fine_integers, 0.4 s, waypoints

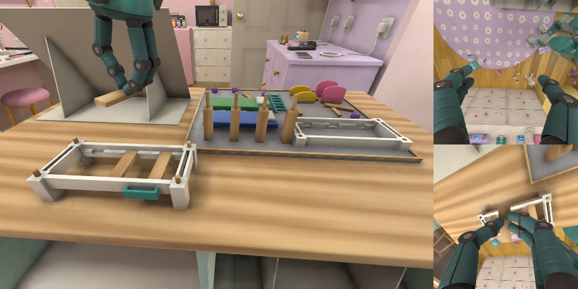R 491 -184 965, 13 11 -98, -91 -39 -17, 5, tips 0 -11 146, 12 11 147, -12 11 147. L 300 389 1097, 0 0 -100, -76 -65 0, 112, tips 0 66 145, 12 -64 147, -12 -64 147. Base. Head -46 35. Camera 170 -63 1058, 57 -59 -57, -72 -70 0
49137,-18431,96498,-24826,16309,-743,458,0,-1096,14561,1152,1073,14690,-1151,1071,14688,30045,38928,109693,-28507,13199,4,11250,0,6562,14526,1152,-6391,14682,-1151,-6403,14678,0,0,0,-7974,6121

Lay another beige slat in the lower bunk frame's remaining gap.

51561,-10543,90874,-26422,12546,-501,0,0,75,14002,1151,152,14312,-1152,144,14308,30039,38918,109700,-28494,13195,-49,11268,0,6556,14530,1152,-6469,14667,-1151,-6479,14662,34,37,1,-7967,6115
